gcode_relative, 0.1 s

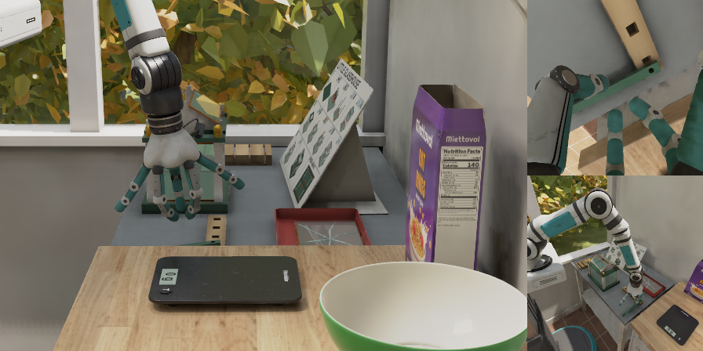R 546 -228 92, 14 5 -99, 21 -98 -2, 32, tips 0 -24 146, 113 -37 129, 14 20 147, -14 19 146, -109 -35 133. Base. Camera 809 -1714 594, -7 96 -28, 100 8 1

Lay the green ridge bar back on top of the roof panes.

G91 G1 X1.7 Y-3.5 Z-11.6 A0.1 B0.0 C-1.4 S32.1
